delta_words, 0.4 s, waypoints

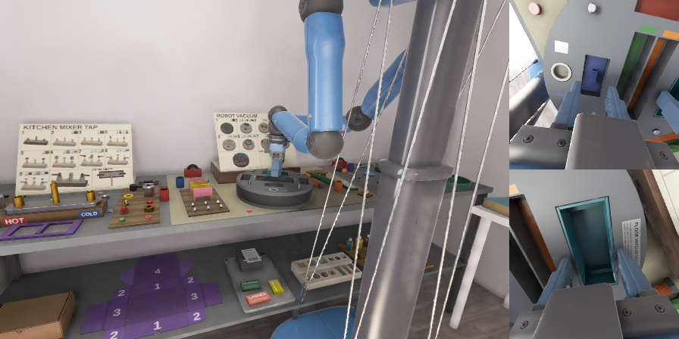R 124 339 1182, 0 100 0, 10 0 99, 64. L 94 298 1015, 0 100 0, 10 0 99, 36. Base. Camera 422, 1 28 96, 100 -4 0

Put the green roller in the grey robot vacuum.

R right 6 up 23 away 1 close 31 L right 0 B500500500
